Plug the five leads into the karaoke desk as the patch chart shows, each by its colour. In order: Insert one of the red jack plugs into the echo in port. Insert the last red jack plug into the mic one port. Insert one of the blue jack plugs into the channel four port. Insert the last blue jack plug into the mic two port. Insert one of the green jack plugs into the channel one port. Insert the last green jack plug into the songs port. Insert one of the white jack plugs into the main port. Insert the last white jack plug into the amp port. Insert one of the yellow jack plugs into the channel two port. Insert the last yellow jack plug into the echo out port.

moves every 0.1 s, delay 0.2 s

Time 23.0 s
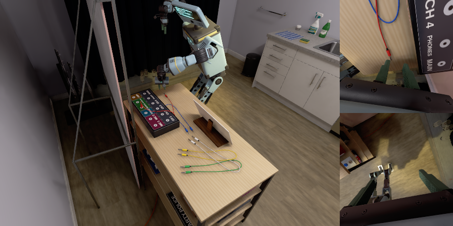C541 R485683777500600499477501597110e531633840 L485740603498594535400500496033e557659583

L511531520515483504500
L507531514512486504500
L505528509508490504500
L502520504504495502500
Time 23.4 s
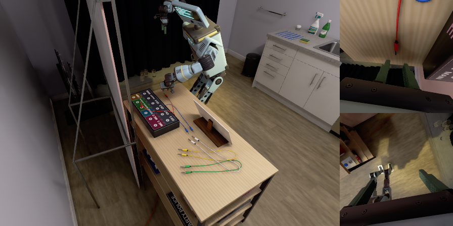C541 R485683777500600499477501597110e532633840 L490752614482582554405500468033e567669577

L501513502502498501500
hold
hold
hold
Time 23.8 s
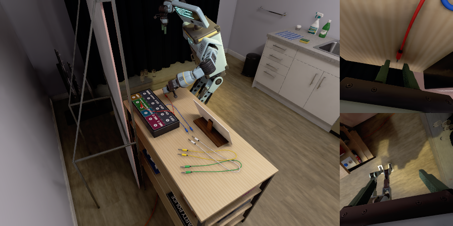C541 R485683777500600499477501597110e532633840 L491761616473577559409500459033e569676575

hold
L499501499
L499503498500498500500
L499504498500496500500
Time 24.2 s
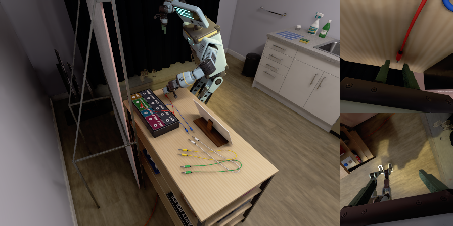C541 R485683777500600499477501597110e531633840 L492762616473576559409499459033e569676575

L499504498500496500500
L499504498500497500500
L500505499500498500500
L500506499
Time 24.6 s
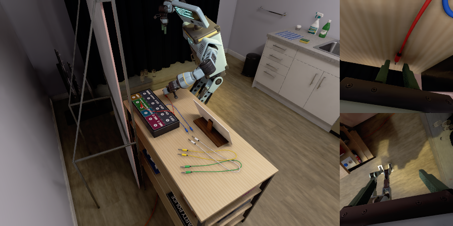C541 R485683777500600499477501597110e531633840 L491763616470576557411499455033e569676575

L500506500
L500506500
L500506500
L500506500
